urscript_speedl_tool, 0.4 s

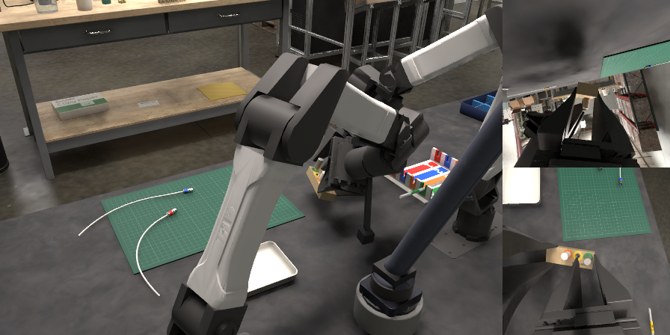R 144 494 868, -62 77 -17, -49 -21 85, 27. L 151 525 801, -39 56 73, -91 -36 -21, 31. Camera 581, 0 51 86, 100 1 0

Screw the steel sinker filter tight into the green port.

speedl(in_tool([-0.004, 0.001, 0.000, 0.39, -0.01, -1.05]), a=5) # right
rq_move(163) # right
speedl(in_tool([0.000, 0.001, 0.000, 0.00, 0.00, 0.00]), a=5) # left
rq_move(183) # left
